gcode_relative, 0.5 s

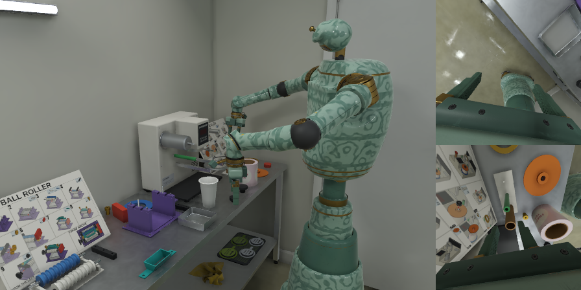R 419 -576 980, 13 16 -98, -87 49 -4, 40. L 468 226 971, 0 0 -100, 0 -100 0, 110. Base. Camera 556 1419 1520, -2 -96 -28, -100 2 -1

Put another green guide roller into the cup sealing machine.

T1 G91 G1 X2.6 Y-8.6 Z-41.2 A1.8 B0.6 C-1.6 S40.4
